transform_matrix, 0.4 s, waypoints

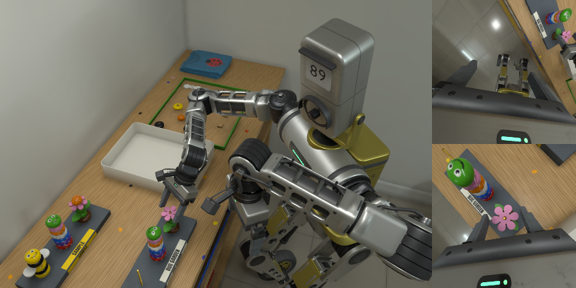R 473 -112 121, 47 17 -87, 34 -94 0, 66. L 358 186 400, 0 0 -100, 0 -100 0, 110. Base. Camera 563 589 1069, -24 -69 -69, -95 33 1
right matrix: 0.814 0.342 0.469 0.473 0.296 -0.940 0.170 -0.112 0.499 0.001 -0.866 0.121; gripper: 0.066
left matrix: 1.000 0.000 0.000 0.358 0.000 -1.000 0.000 0.186 0.000 0.000 -1.000 0.400; gripper: 0.110
base: 0.000 0.000 0.000

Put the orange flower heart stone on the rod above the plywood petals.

right matrix: 0.795 0.425 0.433 0.471 0.374 -0.905 0.201 -0.133 0.478 0.002 -0.878 0.146; gripper: 0.062
left matrix: 1.000 0.000 0.000 0.358 0.000 -1.000 0.000 0.185 0.000 0.000 -1.000 0.399
